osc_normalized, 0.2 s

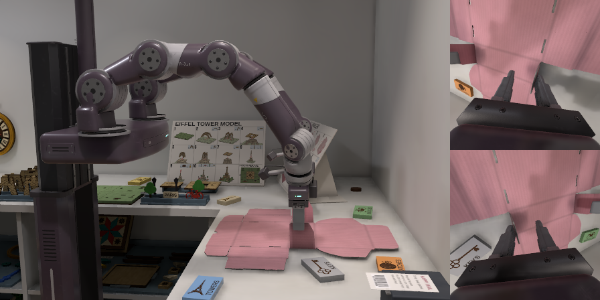R 550 -109 841, 1 37 -93, 0 93 37, 44. L 553 102 842, 0 -37 -93, 3 93 -37, 44. Base. Camera 551 -1348 1208, -15 98 -15, 99 15 -2

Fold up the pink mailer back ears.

[0.004, 0.138, -0.019, 0.129, 0.006, 0.000, 0.07, 0.002, -0.137, -0.016, -0.122, 0.016, -0.001, 0.07, 0.000, 0.000, 0.000]
